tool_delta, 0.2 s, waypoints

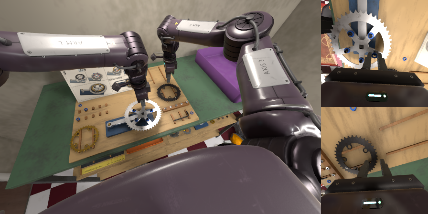R 48 463 539, 0 100 0, -9 0 100, 34. L -91 437 327, 0 100 0, -33 0 94, 17. Base. Camera 1388, 0 83 56, 100 0 0

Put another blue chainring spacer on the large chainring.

R500500500500500500500 L499500504500500500483 B500500500
